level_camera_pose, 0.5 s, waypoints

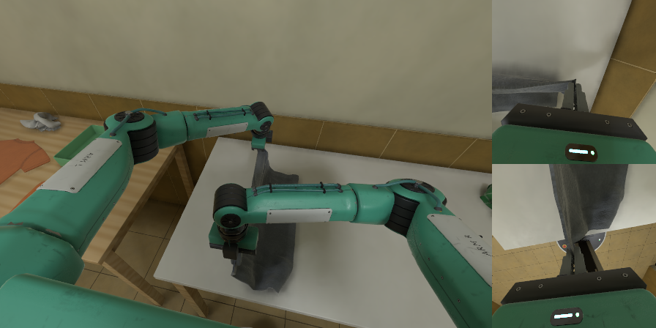R -26 587 214, 3 99 -16, 98 -6 -19, 3. L 58 585 657, 7 94 34, 18 -35 92, 3. Base. Head 12 46. Camera 1544, 0 72 69, 100 0 0
R494647303503599484598494481003 L515646414507594534518465592003 B500500500 E500500

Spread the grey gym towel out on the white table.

R482659306505598483598492482003 L503658417507594535518465592004 E499500
